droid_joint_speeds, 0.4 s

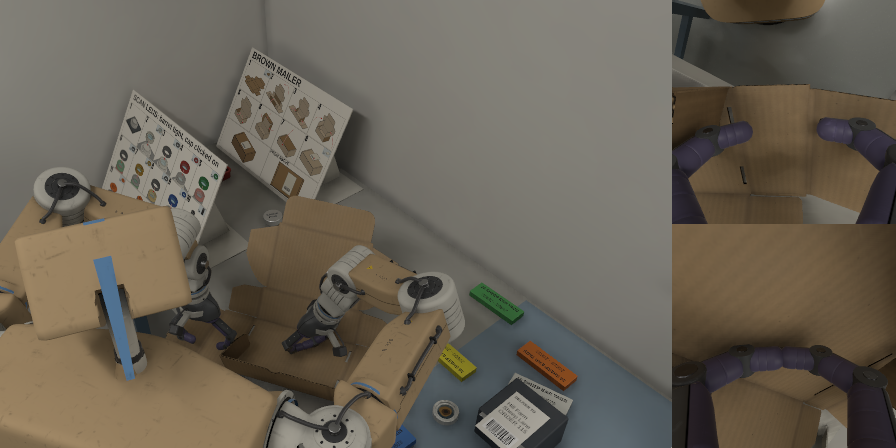R joints 95 18 -111 84 -47 13 21, 442 -67 803, 1 41 -91, -75 60 26, 0, tips 0 -7 125, 0 4 127. L joints 106 11 -111 101 -66 10 89, 370 107 833, 0 -6 -100, 2 100 -6, 48, tips 0 33 130, 0 -31 131. Torso joints 430. Base. Camera -470 -447 1983, 72 24 -65, 31 -95 0

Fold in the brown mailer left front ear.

[0.00, 0.00, 0.00, 0.00, 0.00, 0.00, 0.00, 1.00, 0.000, -0.037, 0.022, 0.000, 0.053, 0.039, -0.11, -0.30, 0.04, -0.18, -0.01, -0.04, 0.13, 0.61, 0.000, 0.000, 0.000, 0.000, 0.000, 0.000, 0.000, 0.000, 0.000, 0.000]
